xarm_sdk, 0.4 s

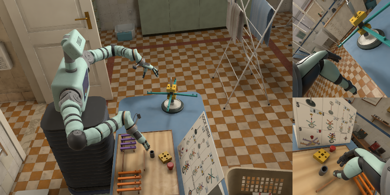R 456 -388 113, 20 12 -97, 50 -86 0, 20, tips 13 23 105, 20 55 105, 6 56 105. L 505 241 150, 0 0 -100, -100 0 0, 81, tips 13 10 103, 18 -89 104, 3 -90 105. Base. Camera 556 -1429 1256, -5 79 -61, 99 -2 -10
right.set_servo_cartesian([455.9, -387.6, 113.3, -179.8, -13.6, 30.1])
right.set_gripper_position(214)
right.move_thumb(12.6, 22.7, 104.5)
right.move_index(20.0, 55.5, 105.0)
right.move_middle(5.6, 55.7, 105.3)
left.set_servo_cartesian([505.3, 241.1, 150.0, 179.8, -0.1, -90.0])
left.set_gripper_position(850)
left.move_thumb(12.7, 10.3, 103.3)
left.move_index(17.8, -89.0, 104.3)
left.move_middle(3.5, -89.5, 105.3)
base.move(0.0, 0.0, 0.0)

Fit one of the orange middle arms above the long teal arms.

right.set_servo_cartesian([397.7, -492.2, 93.2, -179.6, -5.6, 13.5])
right.set_gripper_position(211)
right.move_thumb(12.6, 22.5, 104.6)
right.move_index(20.1, 55.0, 105.5)
right.move_middle(5.6, 56.1, 104.7)
left.set_servo_cartesian([505.4, 241.0, 150.0, 179.9, 0.0, -90.0])
